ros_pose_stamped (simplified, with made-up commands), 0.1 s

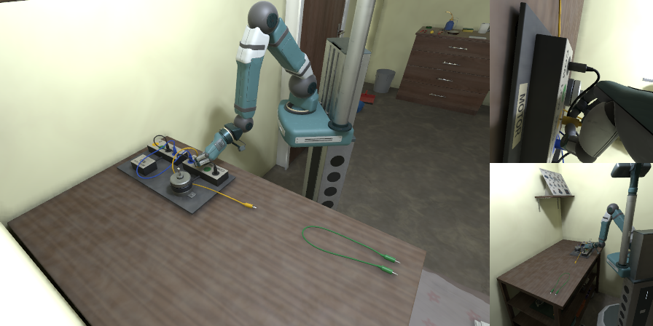R 497 262 65, 83 -8 -55, 20 97 16, 0, tips 15 35 106, 19 56 108, 7 45 64. Base. Camera 327 1087 667, -2 -80 -60, -100 3 -2
pose: {position: {x: 0.4973, y: 0.2620, z: 0.0647}, orientation: {x: 0.128, y: 0.871, z: 0.023, w: 0.473}}
gripper: {position: 0.0001}
thumb: {thumb_x: 0.0155, thumb_y: 0.0351, thumb_z: 0.1061}
index: {index_x: 0.0188, index_y: 0.0557, index_z: 0.1077}
middle: {middle_x: 0.0067, middle_y: 0.0447, middle_z: 0.0637}
base: {forward: 0.0000, left: 0.0000, turn_left: 0.000}

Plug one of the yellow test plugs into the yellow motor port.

pose: {position: {x: 0.4963, y: 0.2604, z: 0.0576}, orientation: {x: 0.128, y: 0.872, z: 0.021, w: 0.472}}
gripper: {position: 0.0000}
thumb: {thumb_x: 0.0208, thumb_y: 0.0582, thumb_z: 0.0913}
index: {index_x: 0.0234, index_y: 0.0344, index_z: 0.0922}
middle: {middle_x: 0.0067, middle_y: 0.0447, middle_z: 0.0628}
base: {forward: 0.0001, left: 0.0000, turn_left: 0.000}
